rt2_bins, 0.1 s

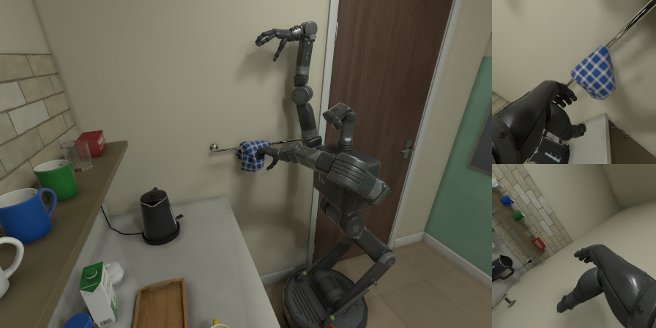R 281 -291 1708, 64 -23 -74, 77 24 59, 96, tips 15 -12 123, 21 106 124, 4 106 125, -13 107 122, -28 104 102. L 354 -134 1207, 32 -45 -83, -20 83 -53, 53, tips 15 -13 124, 21 -81 125, 4 -81 125, -13 -81 121, -27 -83 109. Camera 735 898 1708, -24 -88 -42, -96 28 -4

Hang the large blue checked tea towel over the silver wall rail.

0 128 128 128 128 128 128 0 128 128 128 128 128 128 128 128 128 128 128 128 128 128 128 128 133 130 128 128 128 115 128 128 128 128 128 128 128 128 128 128 128 128 128 128 128
